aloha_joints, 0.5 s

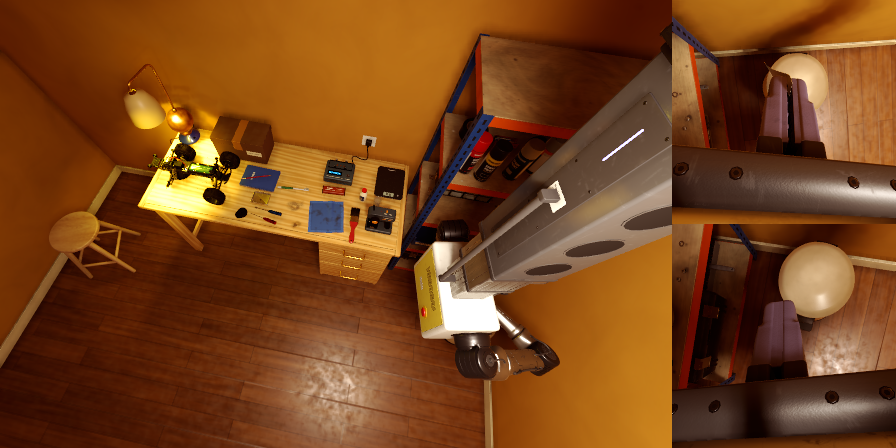R joints 65 2 -116 120 -165 103 116, 322 71 836, 69 10 -71, 15 -99 0, 0. L joints 11 9 -5 125 24 -94 -6, 490 187 914, 58 -31 -75, -42 -91 5, 2. Torso joints 498. Base. Camera -464 -269 2287, 3 44 -90, 100 0 3
[0.189, 0.155, -0.086, 2.184, 0.411, -1.644, -0.111, 0.02, 1.127, 0.032, -2.025, 2.095, -2.876, 1.804, 2.031, 0.00, 0.498, 0.000, 0.000, 0.000]

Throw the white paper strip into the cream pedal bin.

[0.195, 0.154, -0.085, 2.189, 0.412, -1.655, -0.108, 0.04, 1.131, 0.031, -2.020, 2.102, -2.870, 1.810, 2.030, 0.00, 0.445, 0.000, 0.000, 0.000]
